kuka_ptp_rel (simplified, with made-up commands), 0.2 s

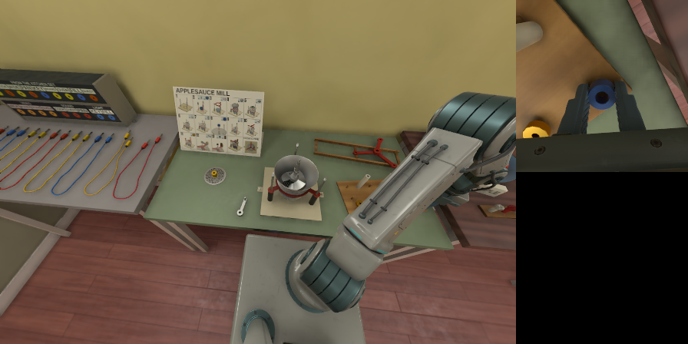R joints 37 42 -27 95 25 48 -49, 369 -450 27, 1 0 -100, -43 -90 0, 25. Torso joints 449. Base. Camera -4 158 651, 58 7 -81, 12 -99 0

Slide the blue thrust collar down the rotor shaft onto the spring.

PTP_REL {A1 -1.92, A2 -3.02, A3 -0.87, A4 2.27, A5 -1.09, A6 0.63, A7 1.29}
GRIP(16.1)
